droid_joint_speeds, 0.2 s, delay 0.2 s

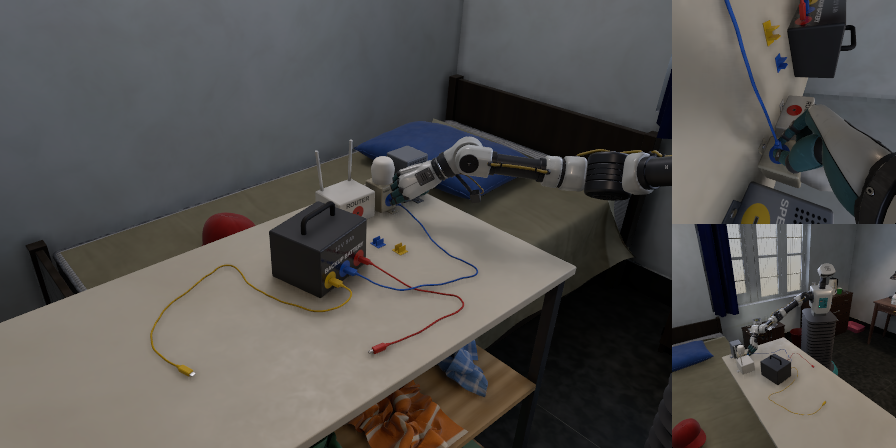R joints 28 58 62 62 -38 -71, 529 -733 41, 33 -64 -69, 89 45 0, 0, tips 16 36 124, 17 57 126, 7 45 62, -10 43 56, -22 42 51. Torso joints 244. Base. Camera 960 557 767, -18 -84 -51, -98 21 -1

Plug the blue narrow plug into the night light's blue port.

[0.01, -0.02, -0.02, -0.06, 0.01, 0.03, 1.00, 0.000, 0.000, 0.000, 0.000, 0.000, 0.000, 0.000, 0.000, 0.000, 0.000, 0.000, 0.000, 0.000, 0.000, 0.000, 0.000, 0.000, 0.000, 0.00]
